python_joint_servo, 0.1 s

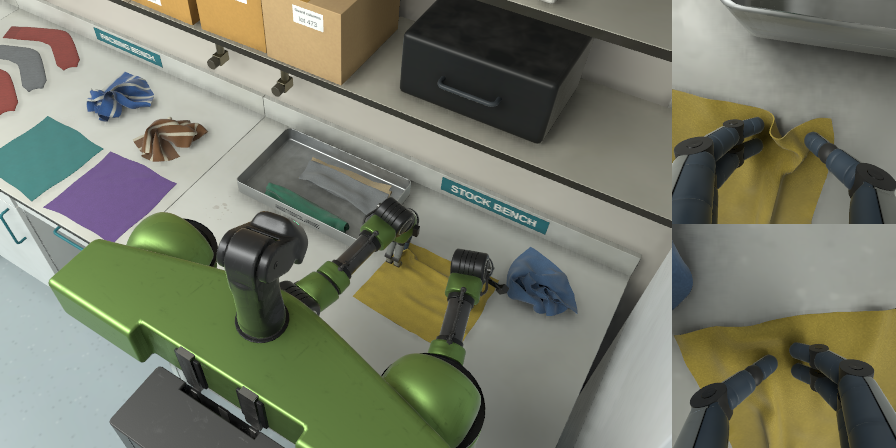R joints -14 24 77 -11 -62 -163, 671 -93 17, 0 1 -100, -100 3 0, 12, tips 0 -15 145, 12 14 146, -12 14 146. L joints -10 29 70 -10 -59 -165, 704 126 17, 0 1 -100, 100 5 0, 40, tips 0 29 145, 12 -28 146, -12 -28 146. Torso joints 696. Base. Camera -278 -325 1437, 53 36 -77, 55 -84 -1
right.servo_j([-0.242, 0.425, 1.343, -0.186, -1.088, -2.843])
right.gripper.move(0.012)
right.move_thumb(0.000, -0.015, 0.145)
right.move_index(0.012, 0.014, 0.146)
right.move_middle(-0.012, 0.014, 0.146)
left.servo_j([-0.178, 0.507, 1.214, -0.173, -1.037, -2.885])
left.gripper.move(0.040)
left.move_thumb(0.000, 0.029, 0.145)
left.move_index(0.012, -0.028, 0.146)
left.move_middle(-0.012, -0.028, 0.146)
torso.move(0.696)
base.move(0.000, 0.000, 0.000)

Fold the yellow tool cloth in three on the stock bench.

right.servo_j([-0.241, 0.427, 1.339, -0.186, -1.087, -2.843])
right.gripper.move(0.023)
right.move_thumb(0.000, -0.024, 0.145)
right.move_index(0.012, 0.022, 0.146)
right.move_middle(-0.012, 0.022, 0.146)
left.servo_j([-0.179, 0.509, 1.203, -0.174, -1.030, -2.883])
left.gripper.move(0.051)
left.move_thumb(0.000, 0.037, 0.145)
left.move_index(0.012, -0.037, 0.146)
left.move_middle(-0.012, -0.036, 0.146)
